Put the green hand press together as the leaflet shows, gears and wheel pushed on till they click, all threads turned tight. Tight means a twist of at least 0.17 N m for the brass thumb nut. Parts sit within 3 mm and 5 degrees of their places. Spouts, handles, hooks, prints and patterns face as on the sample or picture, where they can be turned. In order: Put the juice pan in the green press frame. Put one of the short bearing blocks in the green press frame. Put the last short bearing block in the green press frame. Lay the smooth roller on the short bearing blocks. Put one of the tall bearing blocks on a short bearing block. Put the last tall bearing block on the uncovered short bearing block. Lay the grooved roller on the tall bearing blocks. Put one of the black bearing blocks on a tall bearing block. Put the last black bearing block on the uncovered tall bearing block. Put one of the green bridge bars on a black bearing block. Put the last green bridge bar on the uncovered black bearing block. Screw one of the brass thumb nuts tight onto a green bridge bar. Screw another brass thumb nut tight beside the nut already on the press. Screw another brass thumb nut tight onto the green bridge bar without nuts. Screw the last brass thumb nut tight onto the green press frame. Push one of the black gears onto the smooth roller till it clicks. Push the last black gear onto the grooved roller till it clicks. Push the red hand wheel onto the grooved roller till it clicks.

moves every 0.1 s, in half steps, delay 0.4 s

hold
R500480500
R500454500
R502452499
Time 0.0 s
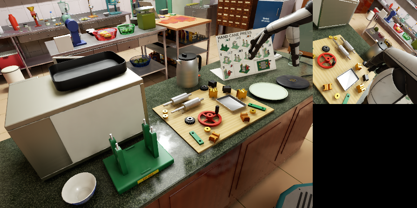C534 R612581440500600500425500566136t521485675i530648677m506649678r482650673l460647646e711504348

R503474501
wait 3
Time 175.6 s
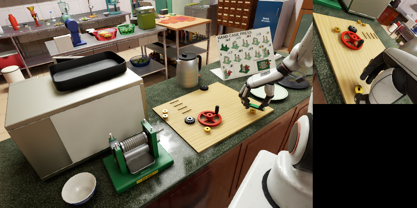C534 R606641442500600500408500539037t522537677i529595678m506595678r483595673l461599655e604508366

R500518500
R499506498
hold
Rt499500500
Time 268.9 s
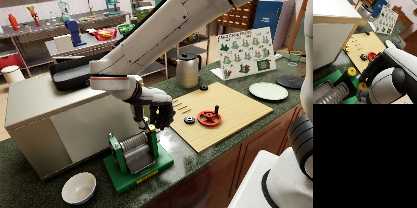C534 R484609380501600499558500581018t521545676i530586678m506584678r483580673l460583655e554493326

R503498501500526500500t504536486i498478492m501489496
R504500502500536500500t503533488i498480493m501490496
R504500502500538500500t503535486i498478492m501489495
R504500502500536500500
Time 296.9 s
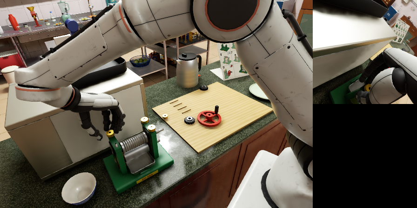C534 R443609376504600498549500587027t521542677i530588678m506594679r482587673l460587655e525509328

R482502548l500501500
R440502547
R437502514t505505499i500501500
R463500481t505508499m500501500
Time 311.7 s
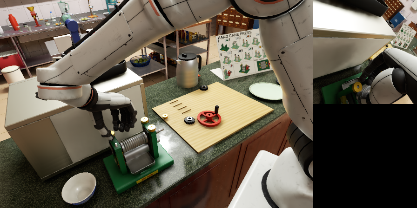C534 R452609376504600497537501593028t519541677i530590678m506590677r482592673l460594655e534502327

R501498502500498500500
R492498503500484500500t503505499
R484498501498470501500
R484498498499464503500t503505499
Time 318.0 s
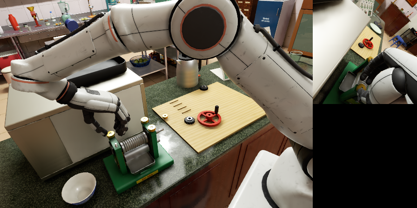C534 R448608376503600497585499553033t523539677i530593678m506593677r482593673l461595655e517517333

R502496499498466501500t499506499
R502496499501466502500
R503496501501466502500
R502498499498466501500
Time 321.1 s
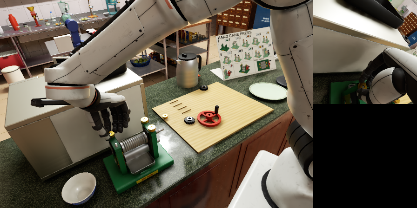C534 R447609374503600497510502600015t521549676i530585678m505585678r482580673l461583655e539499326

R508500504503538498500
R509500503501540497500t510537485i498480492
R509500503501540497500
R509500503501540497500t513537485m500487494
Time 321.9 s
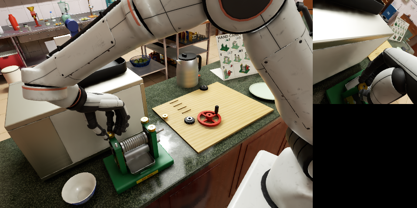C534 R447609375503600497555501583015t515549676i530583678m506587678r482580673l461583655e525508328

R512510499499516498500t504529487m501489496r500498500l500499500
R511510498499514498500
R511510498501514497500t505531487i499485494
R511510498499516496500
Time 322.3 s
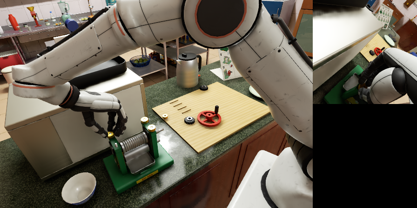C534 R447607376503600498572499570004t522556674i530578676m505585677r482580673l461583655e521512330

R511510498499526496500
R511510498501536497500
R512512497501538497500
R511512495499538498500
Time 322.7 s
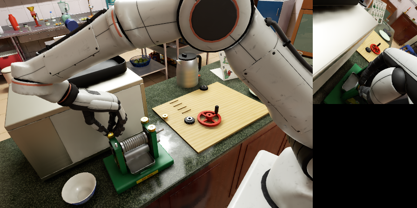C534 R447607376502600499579499562003t520556674i530577676m506585677r482578673l460582655e519514331

R511512495499540498500
R510512493498536497500
R507512493498524497500
hold
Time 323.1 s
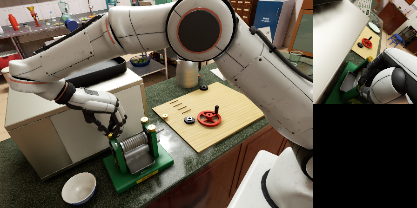C534 R447607376503600499590498544002t517557674i531575676m506584677r482578673l460582655e515518334

hold
R503498501500500500500
hold
hold
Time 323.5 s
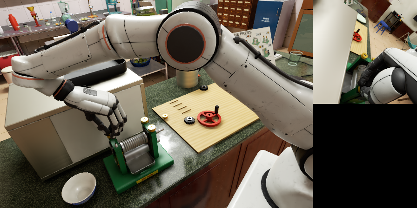C534 R448607377503600499597497523000t514557674i530572675m506585677r482578673l460582655e512524337

hold
R503498501500500500500
hold
hold
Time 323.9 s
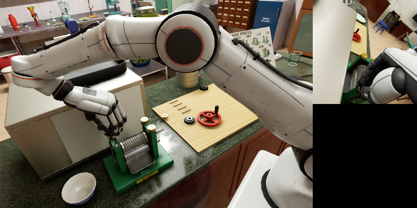C534 R447607377504600499597497523000t514558674i530573675m506585677r482578673l460582655e512524337

hold
R503498501500500500500
hold
hold
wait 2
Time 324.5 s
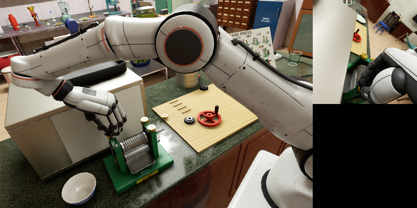C534 R447607377504600499597496523000t514558674i530573675m506585677r482578673l460582655e511524337

R507504496499500503500t510525489i499491496m501490496r500501500
R509510492499498503500t509511496i499501499m500496498r500506500l500505500
R509512492498494501500t507492501i500513502m500503500r500511500l500510500
R507512493497490499500t506484503i501517503m500506501r500511500l500510500
R506510498497480499500t505483504i500515503r500507500l500507500
R504510499499472498500t504481504
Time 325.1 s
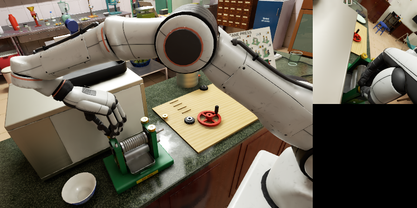C534 R447607377503600499597497524000t515558674i531573675m506585677r482579673l461582655e512523337

R501510497500466500500t505480504i499502500r500501500
R499512496500464500500t504480504i499499500
R499510496499466498500t504479505
R502502499500466500500t500498501i500499500
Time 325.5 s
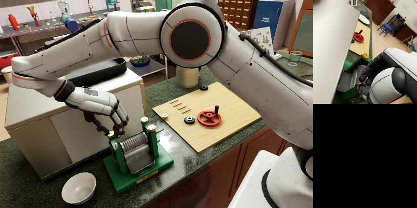C534 R448608376503600497595498532015t519554673i531590678m506590678r482590673l461593655e514521336

R503494501499466503500t498507499
R503496498498466501500t497509499
R503496498498468501500t498506499
R502498499499468503500
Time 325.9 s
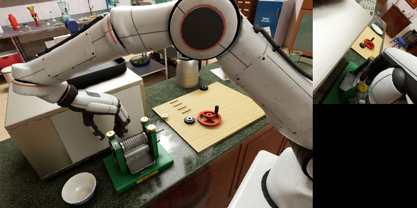C534 R448609376504600497584498555036t524533678i529591678m506591678r482591673l461594655e517517332

R503498498499466503500
R503496498500470500500
R502496499500482500500
hold
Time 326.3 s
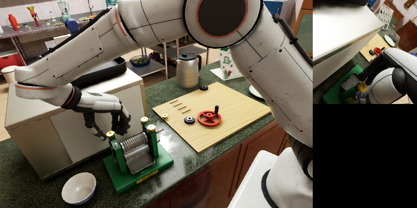C534 R448609375504600497567499574029t521541677i530591678m506591678r482591673l461594655e522511330

hold
R504498502501500502500
hold
hold
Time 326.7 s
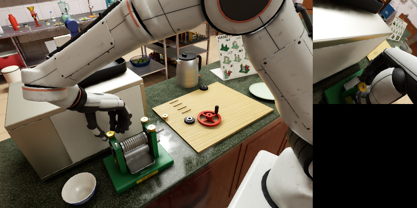C534 R448609375504600497550500586028t521542677i530591678m506591678r482591673l461594655e527507328

R490498521500498500500
R478500536
R475502512
R480500475
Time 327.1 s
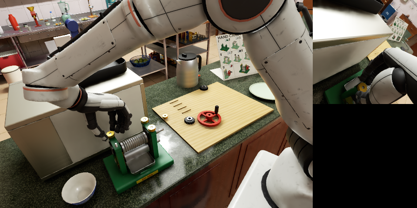C534 R448609375503600498550500587028t521542677i530591678m506591678r482591673l461594655e528506328

R507496464
R537496473
R551496473m500495499
R546494472m500494498
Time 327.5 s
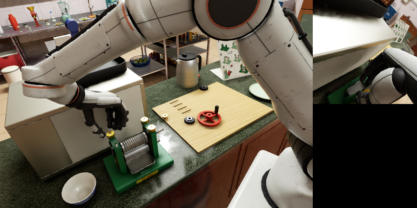C534 R444609379504600497549500587028t521542677i530591678m506591678r482591673l461594655e524509330

R540496495m500498499
R528500524i499494499m499500500
R498500533m500501501
R468502524i500499500
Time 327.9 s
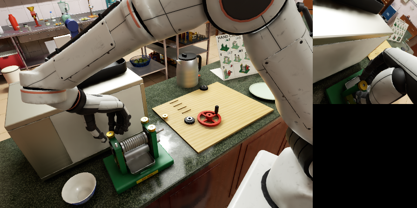C534 R448609373503600498549500587030t521542677i530594679m506592678r482591673l461594655e529506327

R455502526t502501500i500501500
R457502533t506503500
R467500508t504505499
R479498473
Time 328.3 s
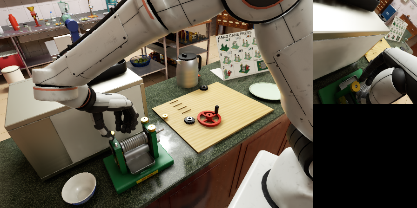C534 R452609375503600498549500587027t520542677i529590678m505590678r482591673l461594655e532504327

R508496466t499500500
R538496474m500499499
R550496471
R546496472m500495498
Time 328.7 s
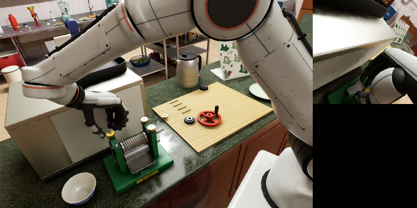C534 R443610379504600497549500587027t522542677i529591678m506591678r482591673l461594655e524510330

R539498498i500496499m500499500
R528498524497498499500i500494499
R508498530497484499500
R490500517500470500500i501500500
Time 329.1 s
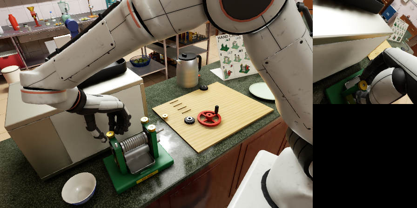C534 R449609372503600498549500587030t521542677i530595679m506591678r482591673l461594655e531504326

R481500503500464500500i500501500
R477498498498464501500t502501500
R482498498499464503500
R489498495499466503500t503502500
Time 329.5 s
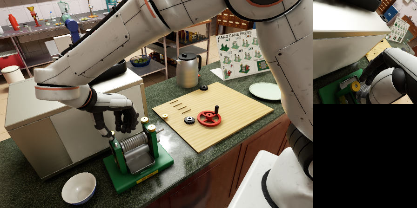C534 R453609375503600497545501590027t521542677i530590678m506590678r482591673l461594655e534503327

R498496497499480503500
R502496499t500501500
Rt499500500
R503498501500500500500
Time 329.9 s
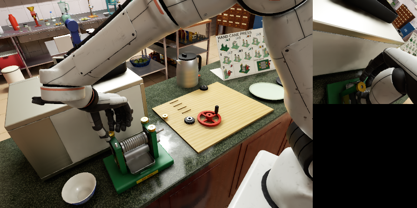C534 R448609375504600498519502598028t521541677i530591678m506590678r482591673l461594655e537501326

hold
hold
Rt500503500i500497500m500497500r500497500l500497500
Rt500506500i500495500m500495500r500495500l500495500
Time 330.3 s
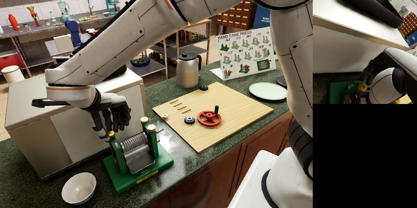C534 R447609375504600498510502600027t521543677i530591678m506590678r482591673l461594655e539499326

Ri500495500m500495500r500495500l500495500
R504500502t500500499i500495500m500495500r500495500l500494500
R504500502t500503499i500499500m500499500r500494500l500495500
Rt501518495i500493498m500497498
Rt503533489i499487495m500494497
Rt504542483i499481492m500490495
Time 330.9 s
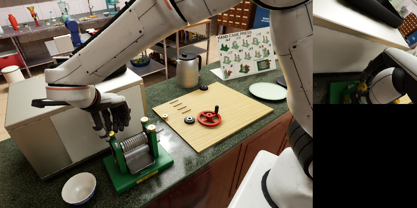C534 R447609375504600498510502600021t521545677i530587678m506587678r482587673l460589655e539500326

hold
Ri499480492m501489495l500499500
Rt503538484
hold
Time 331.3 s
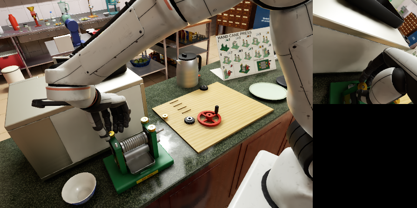C534 R447609375504600498510502600017t522547677i530585678m506586678r482581673l460584655e539500326

hold
R503498505500514500500
R503498505502530499500
R503498505502538499500
R503498505502538499500
R506498506502538499500
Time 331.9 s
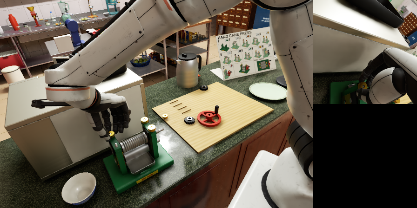C534 R447609374504600498511502599016t522548676i531585678m506586678r482581673l460583655e539500326

R506498506502538499500t509538485m501488495
R508496504502538499500
R508496504502538499500
R508498504501540497500t514538485i497483494
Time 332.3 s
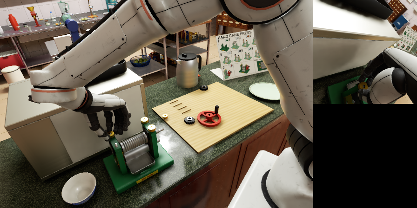C534 R447610375503600498537501593015t517549676i531584677m506586678r482581673l460583655e532503327

R509496503501540497500
R511496502501540497500t518539484m500486494
R510496501502538499500
R510496501500530500500t521539484
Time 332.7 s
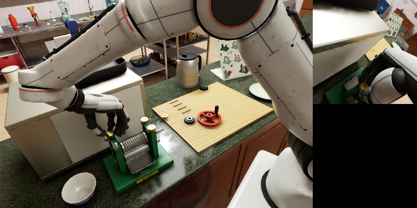C534 R447610375503600498560500580014t513549676i532582677m506587678r482581673l460583655e525508328

R504498499500500500500
Rt523539484
hold
hold
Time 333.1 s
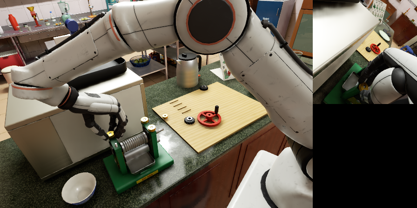C534 R447610376503600498580499561014t511549675i532581677m505587678r482581673l460583655e518515331

Rt523539484i497484493
R503498501500500500500
Rt524539484i497483493
Rt506532486i498482493m502482492r500498500l500499500
Rt491520491i499484494m501488496
